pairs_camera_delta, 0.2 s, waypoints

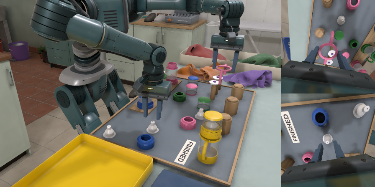R 39 70 813, 0 90 44, -94 -15 32, 34. L 318 -102 920, 1 90 43, -90 -18 40, 59. Base. Camera 1291, 0 -90 -43

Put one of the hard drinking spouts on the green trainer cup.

R: position x=+0 y=+0 z=+0 | L: position x=-29 y=-22 z=+38 rotation rx=+0.0 ry=-1.1 rz=+0.0 grip=-6 | base forward=+0 left=+0 turn_left=+0.0
